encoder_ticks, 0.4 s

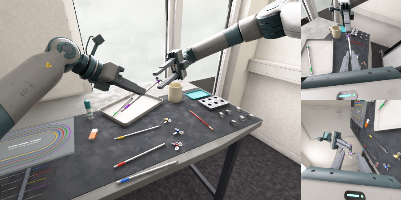R joints 98 40 -129 67 12 80 165, 648 -183 204, -25 94 -21, -14 -25 -96, 48. L joints 64 23 -56 95 -85 67 -12, 624 -81 191, -4 -81 -58, -94 -17 31, 7. Torso joints 688. Camera 197 164 409, 74 -49 -46, -57 -82 -3
3164,2508,582,2813,2182,2961,3924,48,2779,2312,1416,3124,1086,2810,1915,7,688

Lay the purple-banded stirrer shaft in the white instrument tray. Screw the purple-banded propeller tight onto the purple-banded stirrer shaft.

3154,2513,603,2810,2167,2963,3857,48,2779,2312,1416,3124,1086,2809,1915,0,688
